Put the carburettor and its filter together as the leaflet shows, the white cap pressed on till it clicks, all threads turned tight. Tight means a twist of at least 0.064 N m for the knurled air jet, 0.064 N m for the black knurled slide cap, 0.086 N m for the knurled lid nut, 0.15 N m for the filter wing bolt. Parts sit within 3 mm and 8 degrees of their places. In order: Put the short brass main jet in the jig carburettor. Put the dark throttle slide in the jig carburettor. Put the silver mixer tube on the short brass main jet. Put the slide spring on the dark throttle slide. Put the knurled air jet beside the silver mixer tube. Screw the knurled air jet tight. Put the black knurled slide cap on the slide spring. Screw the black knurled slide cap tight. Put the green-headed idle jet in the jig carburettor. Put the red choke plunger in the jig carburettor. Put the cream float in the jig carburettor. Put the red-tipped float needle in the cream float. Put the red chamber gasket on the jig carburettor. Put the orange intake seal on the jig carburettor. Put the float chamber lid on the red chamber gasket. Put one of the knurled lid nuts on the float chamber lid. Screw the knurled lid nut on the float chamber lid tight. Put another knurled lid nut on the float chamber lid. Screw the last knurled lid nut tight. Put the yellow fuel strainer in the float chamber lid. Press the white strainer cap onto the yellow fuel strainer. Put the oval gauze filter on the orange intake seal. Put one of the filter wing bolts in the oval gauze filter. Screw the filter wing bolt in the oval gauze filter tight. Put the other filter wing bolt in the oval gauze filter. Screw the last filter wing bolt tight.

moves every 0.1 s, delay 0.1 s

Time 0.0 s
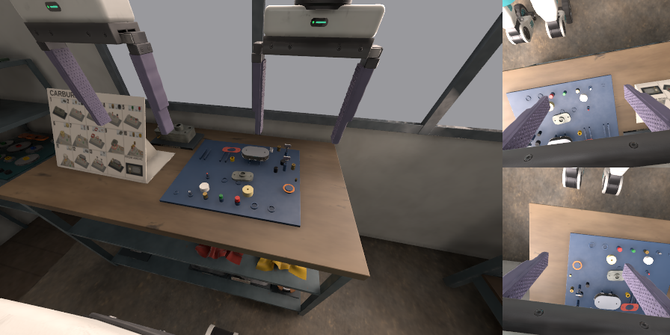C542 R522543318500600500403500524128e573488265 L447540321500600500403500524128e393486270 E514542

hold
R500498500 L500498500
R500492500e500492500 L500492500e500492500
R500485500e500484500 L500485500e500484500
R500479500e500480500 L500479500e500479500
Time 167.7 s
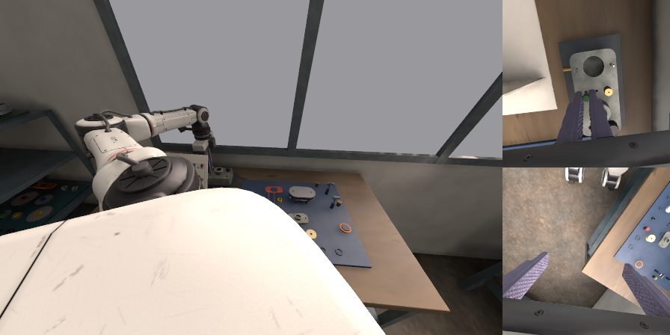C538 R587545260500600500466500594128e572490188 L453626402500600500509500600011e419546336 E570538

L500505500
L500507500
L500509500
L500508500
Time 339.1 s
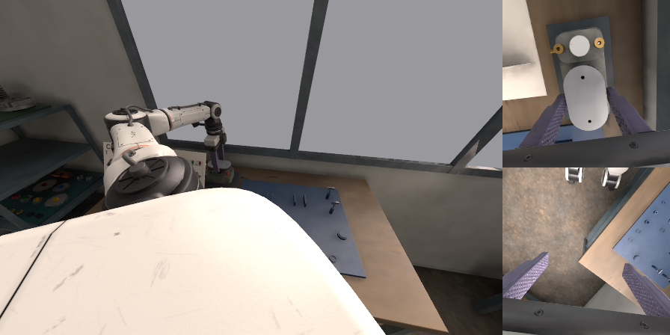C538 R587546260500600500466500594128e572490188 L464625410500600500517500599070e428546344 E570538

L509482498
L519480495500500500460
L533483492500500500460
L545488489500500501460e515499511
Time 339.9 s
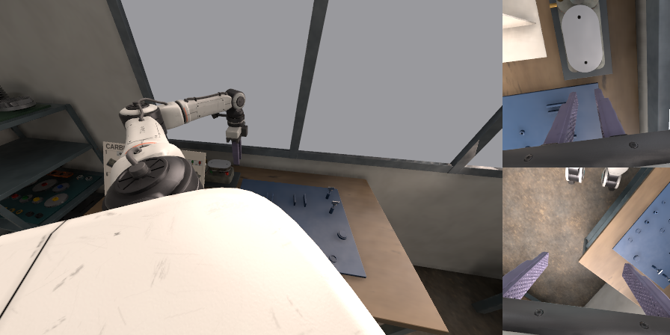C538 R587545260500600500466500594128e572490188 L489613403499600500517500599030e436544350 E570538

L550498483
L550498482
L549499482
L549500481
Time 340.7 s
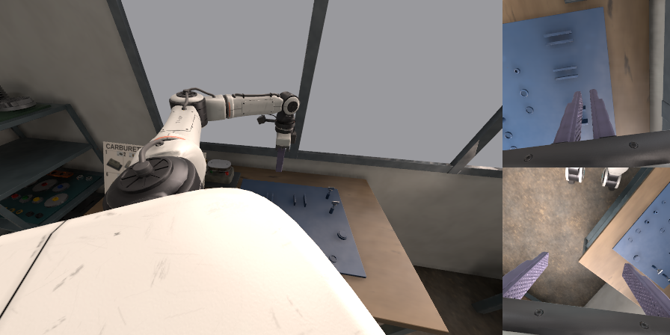C538 R587545260500600500466500594128e572490188 L533612386500600500517500599014e463540360 E570538

L547503477e540495502
L547503476e540495499
L545504475
L545504475
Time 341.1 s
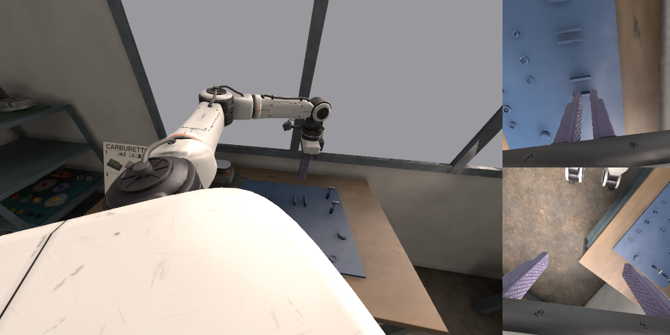C538 R587545260500600500466500594128e572490188 L554613376499600500517500599014e481538360 E570538

L545506474
L544508474500501500500
L540511475
L533514478
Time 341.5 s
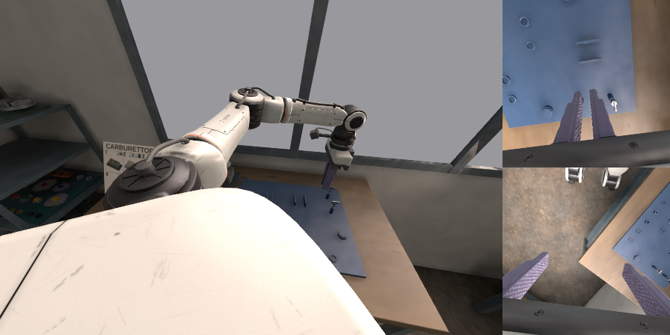C538 R587545260500600500466500594128e572490188 L574615364499600500518501598014e500539356 E570538

L520514487
L507512496
L501507500
hold
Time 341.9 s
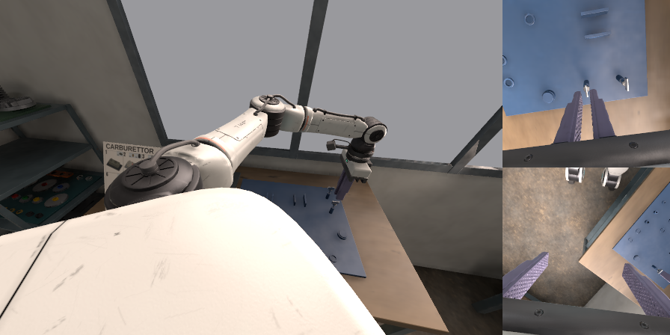C538 R587545260500600500466500594128e572490188 L583621358499600500518500598014e510541352 E570538

hold
hold
L500506500
L500512500e502501499
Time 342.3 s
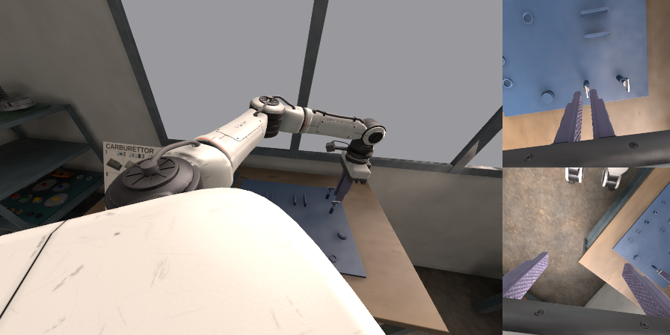C538 R587545260500600500466500594128e572490188 L584622358500600500518500598014e510542352 E570538

L500516500
L500516500
L499514501
L500509501
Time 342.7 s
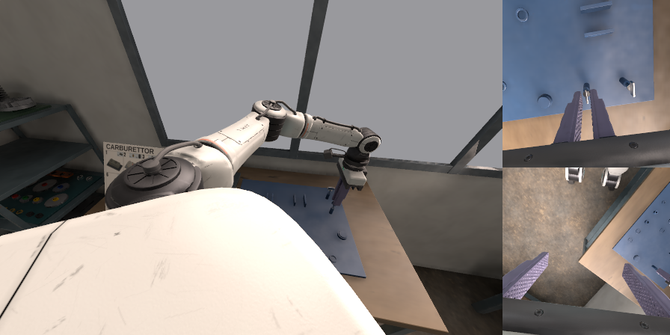C538 R587546260500600500466500594128e572490188 L583630358499600500518500598014e511544352 E570538

L500504500
hold
L500500500
L500500500500500500486
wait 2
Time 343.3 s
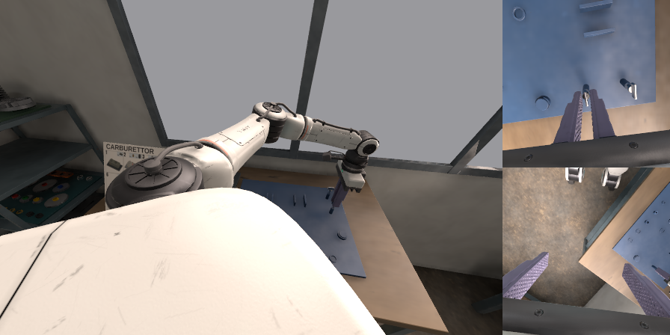C538 R587545260500600500466500594128e572490188 L583631358500600500518500598014e511545352 E570538

hold
hold
hold
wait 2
L500494500
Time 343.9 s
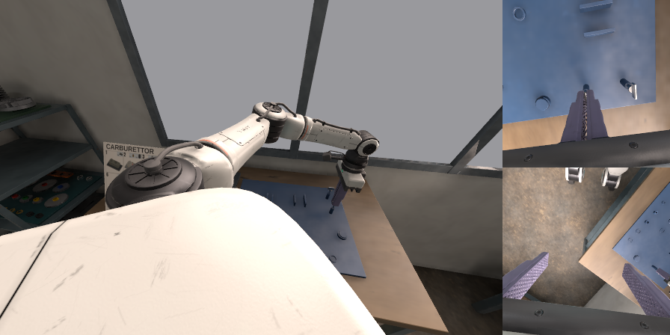C538 R587545260500600500466500594128e572490188 L583631358500600500518500598003e511545352 E570538

L500487500
L500480500
L499475501
L491472504500499500500
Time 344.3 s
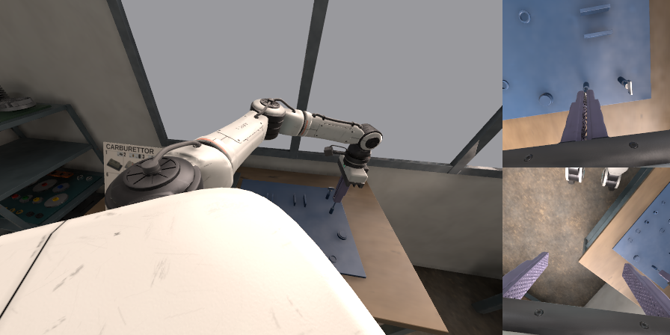C538 R587545260500600500466500594128e572490188 L583624358500600500518500598003e510543352 E570538

L481473507500497500500
L469477512500495500500
L460480517500493500500e459491513
L455483519499493500500e457493511
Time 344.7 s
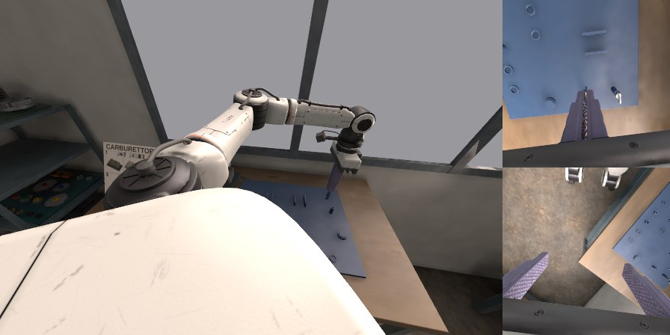C538 R587546260500600500466500594128e572490188 L573614362500600501512499599003e500539356 E570538

L454487518499494501500e457497508
L454489518500493501500e457501505
L453489519500493501500e458502502
L453491519500494501500e457503499
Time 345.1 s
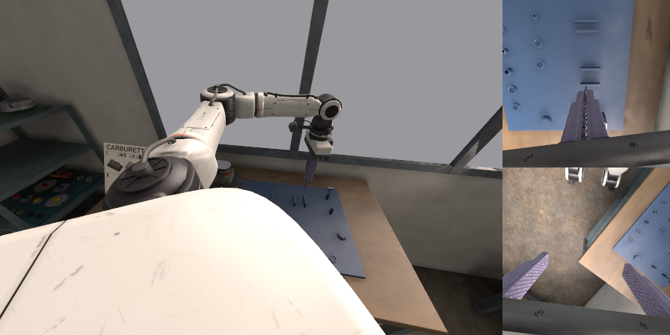C538 R587546260500600500466500594128e572490187 L552608371501600500501500600003e480537360 E570538

L453492519500494501500
L453492519500493501500
L453492519500493500500
L453493520500494500500
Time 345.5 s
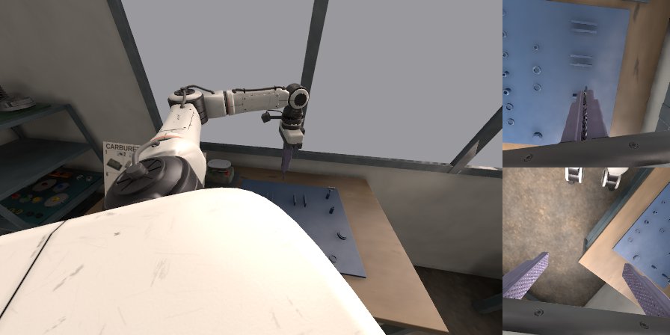C538 R587545260500600500466500594128e572490188 L531603379500600500491500600003e461539359 E570538

L453494520499494501500
L453495519500493501500
L453495519500493501500
L453496520500494501500
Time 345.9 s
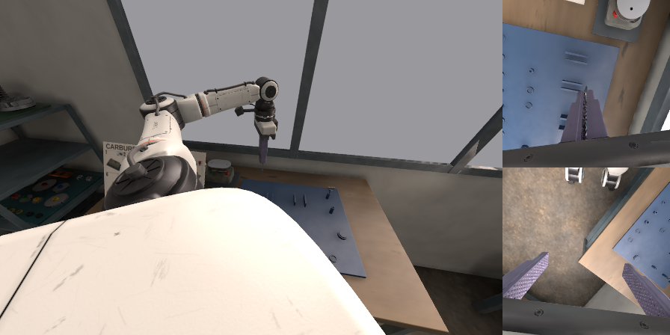C538 R587545260500600500466500594128e572490188 L510601388500600500481500598003e445542354 E570538

L453496520500494500500e477510487
L453497520500494500500
L453498519500494501500
L452498519501493501500
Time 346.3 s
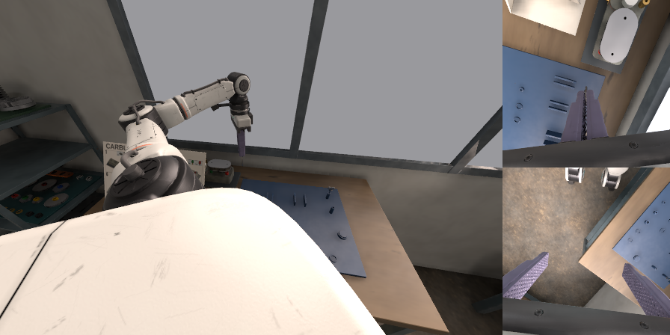C538 R587545260500600500466500594128e572490188 L489599397501600499472501596003e435546349 E570538

L452499519501493501500
L453500520500494501500e490503492
L454502520500494500500e493504494
L458505518501494500500e494503495
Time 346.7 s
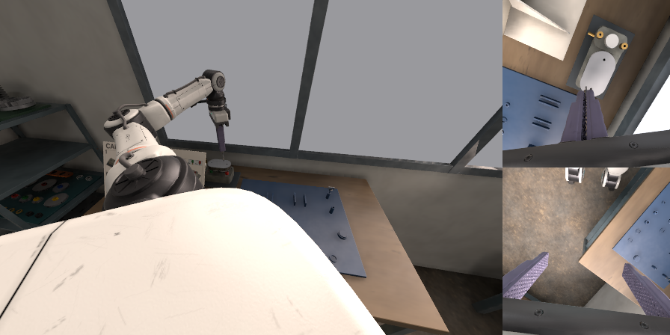C538 R587545260500600500466500594128e572490188 L468598406500600499462501593003e429547345 E570538

L464508515501495501500
L477510509501497501500
L491511504
L498507501500499501500
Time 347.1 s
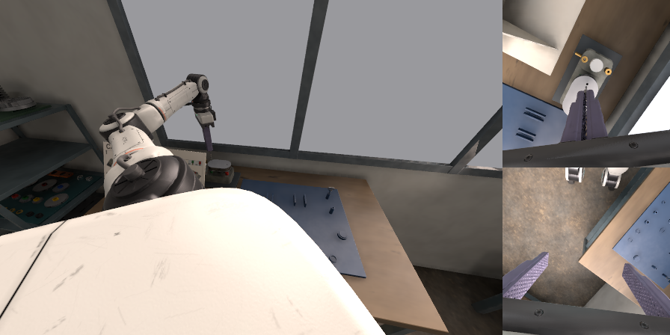C538 R587545260500600500466500594128e572490187 L455603411500600500457500590003e427548343 E570538

L500502500
L501500500500500500500
hold
hold
L500503500
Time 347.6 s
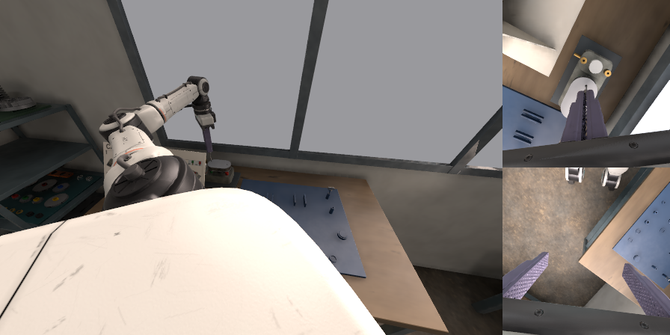C538 R587545260500600500466500594128e572490188 L454604412500600500456500590003e427548343 E570538

L500506500
L500506500
L500504500
L500504500
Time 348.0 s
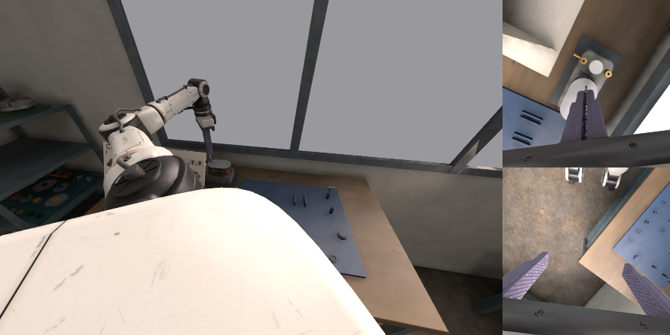C538 R587545260500600500466500594128e572490188 L454606412500600500456500590003e426548343 E570538

L500504500
hold
hold
hold
L500505500
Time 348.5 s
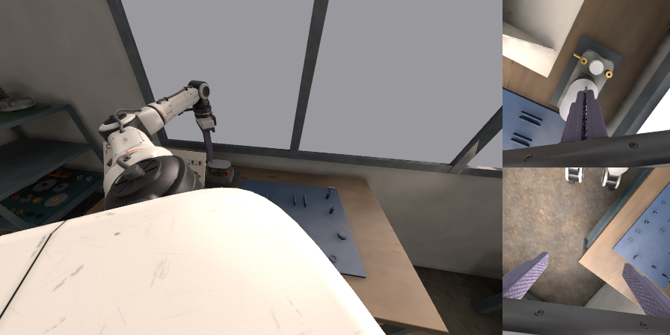C538 R587545260500600500466500594128e572490188 L454607412500600500456500590003e426549343 E570538

L500511500
L500516500
L499518501
L499516500
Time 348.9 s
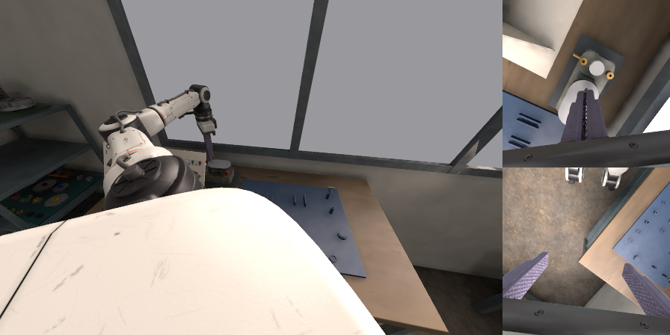C538 R587545260500600500466500594128e572490188 L454612412500600500456500590003e426549342 E570538

L500513500
L500509500
L500505500
hold
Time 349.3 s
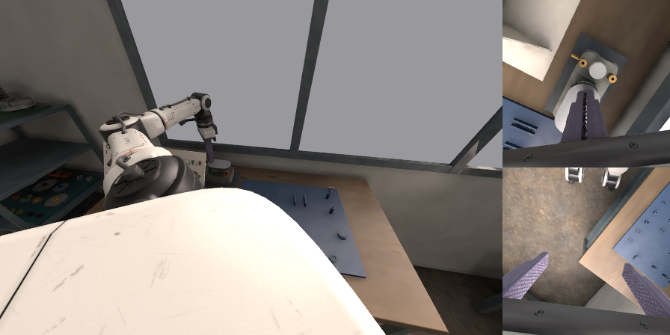C538 R587545260500600500466500594128e572490188 L454618412500600500456500590003e426550342 E570538

hold
L500502500
hold
L500502500500504500500
L500502500500523500500e500503500
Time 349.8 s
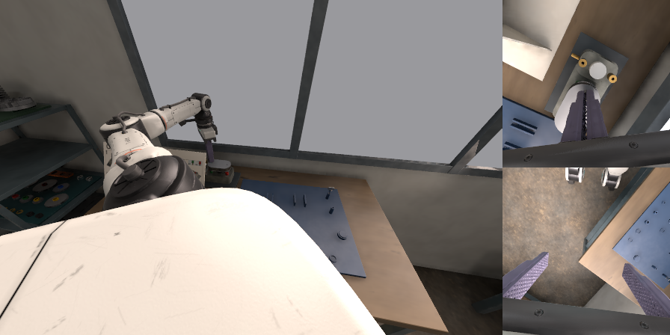C538 R587545260500600500466500594128e572490188 L454618412500600500457500590003e426550342 E570538

L500501500500544500500
L500501500500553500500
L500501500500554500500
L500500500500554500500e500501500
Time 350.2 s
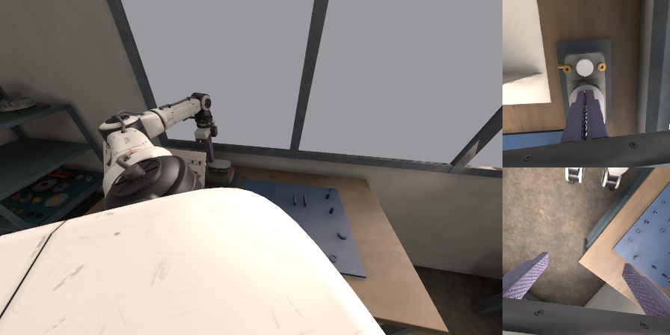C538 R587545260500600500466500594128e572490188 L454617412500600500520500598003e426549342 E570538

L500500500500551500535
L500500500500531500500
L500500500500510500500
hold
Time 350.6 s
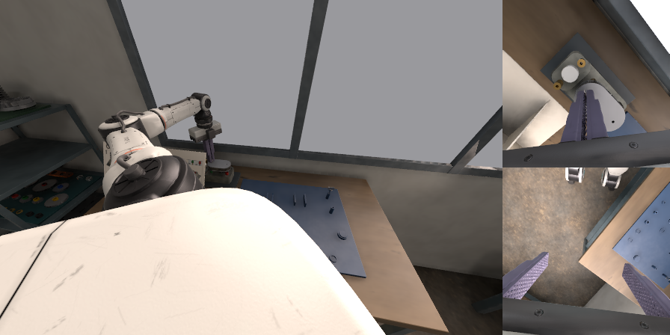C538 R587545260500600500466500594128e572490188 L454618412500600500571500570007e426549342 E570538

L500500500500500500500
hold
L500500498
L503500490500497500500
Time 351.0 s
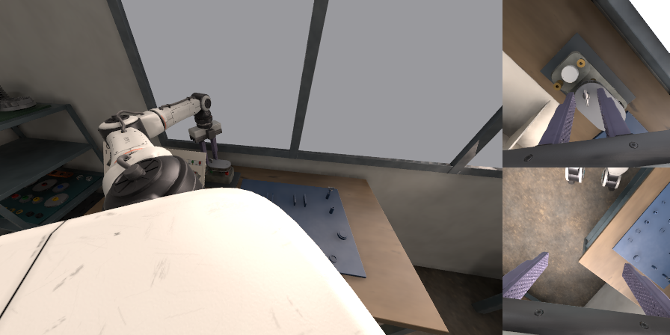C538 R587545260500600500466500594128e572490188 L454618412500600500571500570038e426549342 E570538

L505500481500493500500
L498500477500492500500
L488500479500492500500
L483501491499492500500
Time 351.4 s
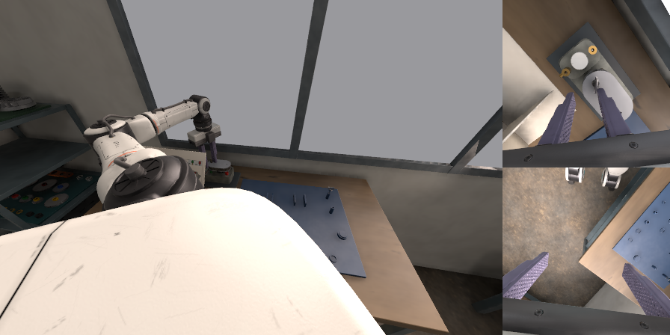C538 R587545260500600500466500594128e572490188 L454618404500600501564499576039e421550337 E570538

L483500504499492500500
L484500511499492500500
L484500513500492500500e505501506
L497500517500492500500e512503512
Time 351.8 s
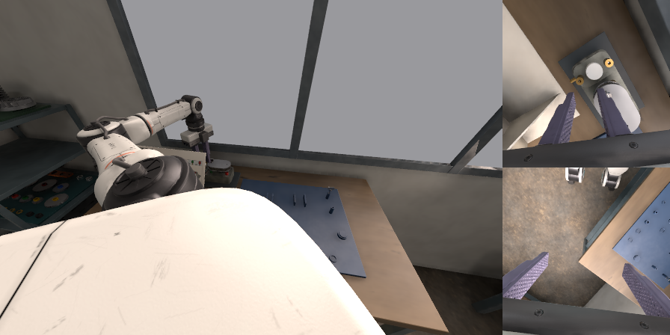C538 R587545260500600500466500594128e572490188 L447618406500600500554500584038e419550335 E570538

L510500520500492500500e517500516
L518500510501493500500
L520501496500493501500
L521500491500492500500
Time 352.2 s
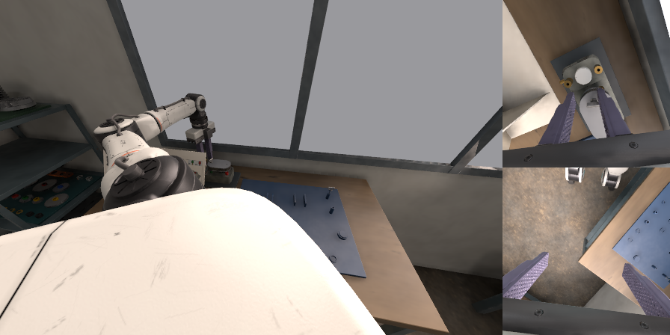C538 R587545260500600500466500594128e572490187 L451618410500600500544500590038e424550340 E570538

L521500489500492500500
L509500483500492500500
L496500478500493500500
L487500486500493500500
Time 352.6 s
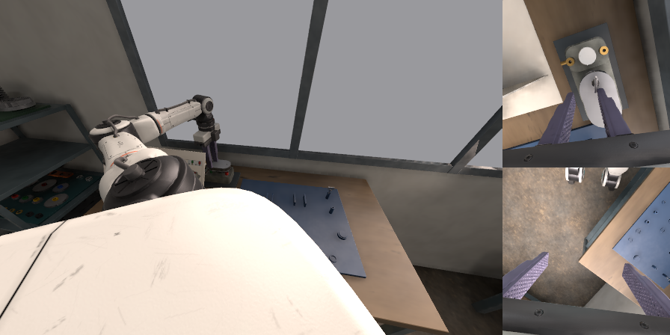C538 R587545260500600500466500594128e572490187 L457618404500600501533500594039e422551339 E570538

L482500498499492499500
L481501504499492499500
L479501506500492501500
L490500515500492501500
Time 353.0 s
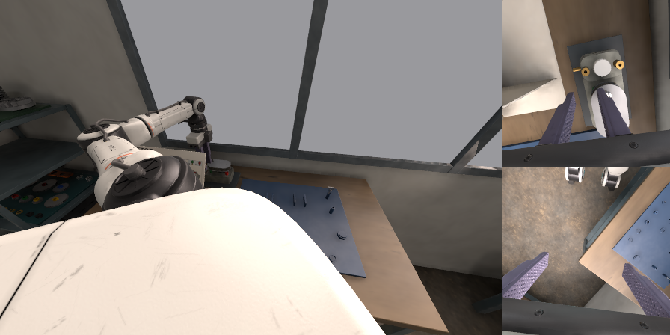C538 R587545260500600500466500594128e572490187 L450618403500600500521500598038e418551335 E570538

L503500522500492500500
L514500516500492500500
L520500504500492500500e508501507
L523500499501492500500e505502504
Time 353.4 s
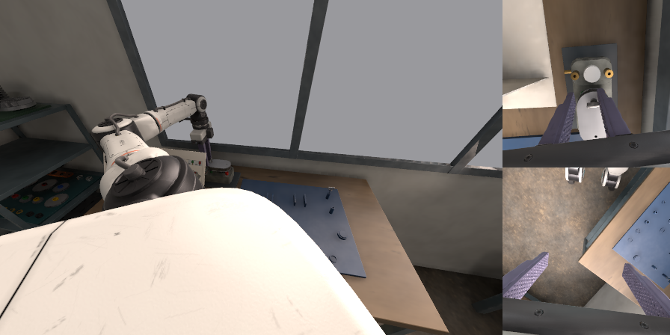C538 R587545260500600500466500594128e572490187 L451618409500600499509501600038e423550340 E570538

L525500497501493500500e505503504
L515500487500493500500
L505500478500493499500
L493500482500492499500
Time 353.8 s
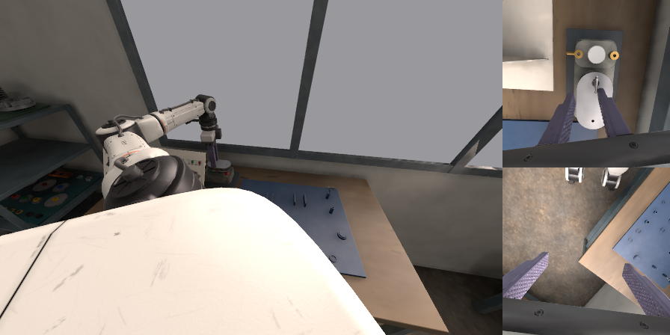C538 R587545260500600500466500594128e572490187 L459618406500600500497500600039e424551340 E570538

L484500492499492500500
L480500498499492500500
L479500499500492500500
L486500510500492500500
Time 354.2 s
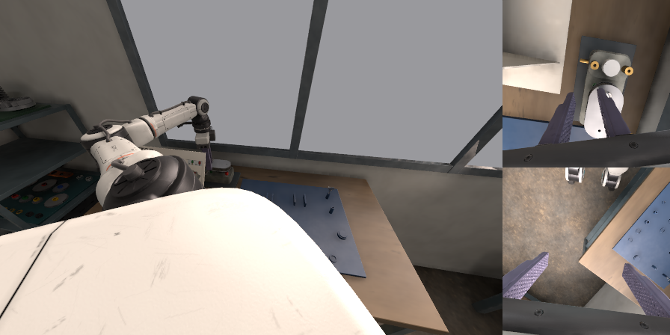C538 R587545260500600500466500594128e572490188 L453618402500600500485500599038e419552336 E570538

L495500521500492500500
L507501520500492501500
L517501511500492501500
L522500507501493500500
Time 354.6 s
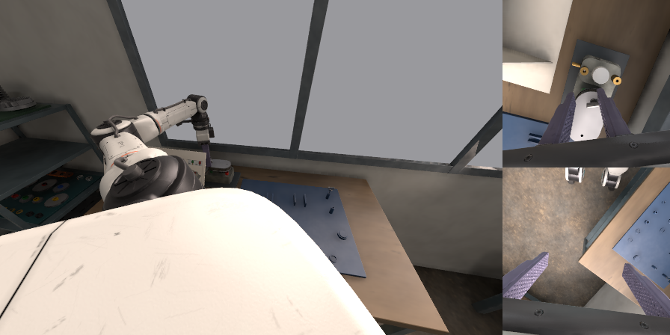C538 R587545260500600500466500594128e572490187 L453618409500600499473501596038e423551339 E570538

L524499505501493500500
L519500494500492500500e502503501
L513500482500493499500e492507492
L499500481500493499500e488506489
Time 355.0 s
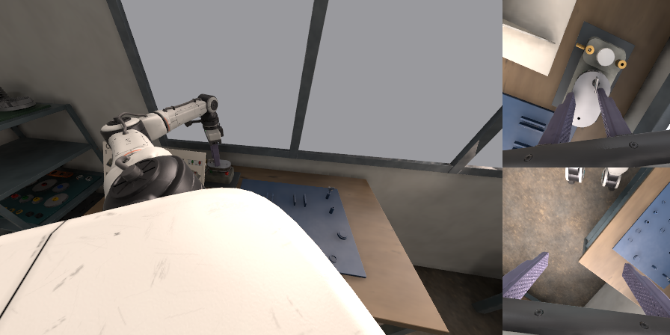C538 R587545260500600500466500594128e572490187 L461618408500600500462500592039e426550342 E570538

L487500487500492500500e488504488
L482500490499492500500e489504488
L481500492499492500500
L483500505500492500500
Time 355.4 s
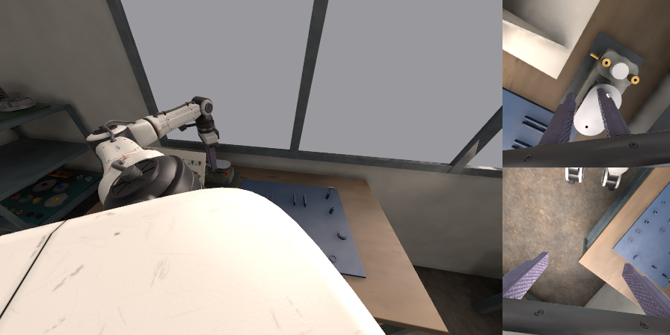C538 R587545260500600500466500594128e572490188 L457618402500600500451500587038e421553337 E570538

L487501518500492500500
L501501522500492501500
L514500519500493501500
L509500514
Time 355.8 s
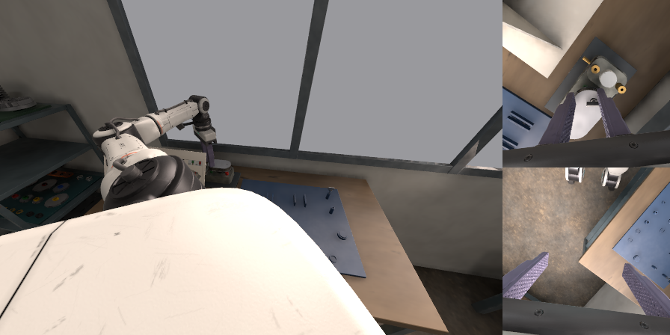C538 R587545260500600500466500594128e572490188 L454619409500600499441500581038e423552339 E570538

L498500508501499500500
L494500503
hold
hold
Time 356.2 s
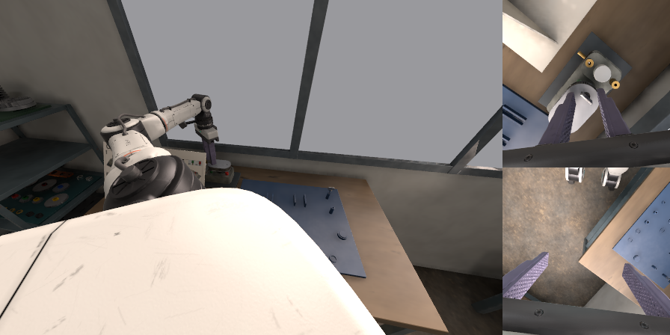C538 R587545260500600500466500594128e572490188 L454619412500600500439500579038e426551342 E570538

hold
hold
L500500500500500500462
hold
hold
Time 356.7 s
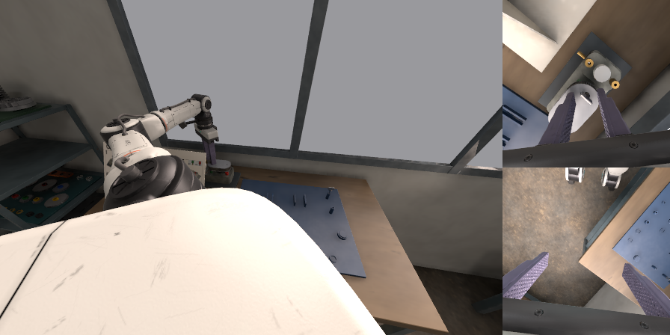C538 R587545260500600500466500594128e572490188 L454619412500600500439500579038e426551342 E570538

hold
hold
hold
L500500500500504500500
